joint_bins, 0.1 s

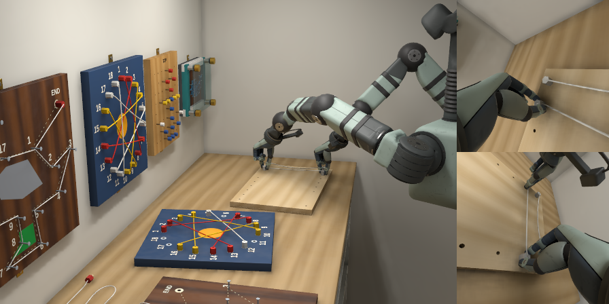R joints 143 -10 35 110 35 0 25, 510 -35 853, 1 -1 -100, 99 -10 1, 3, tips 12 26 106, 14 46 106, 5 37 60, -8 34 53. L joints 112 -2 43 52 40 -15 -28, 693 54 854, 0 0 -100, -99 10 0, 2, tips 13 -29 105, 13 -49 106, 6 -36 61, -8 -34 54. Torso joints 601. Base. Camera -612 1628 1482, 66 -70 -27, -73 -68 -1

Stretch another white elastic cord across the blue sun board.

128 128 128 128 128 128 128 0 128 128 128 128 128 128 128 128 127 128 128 127 128 128 128 128 128 128 128 0 128 127 128 128 128 128 128 128 127 128 128 128 128 128 128 128
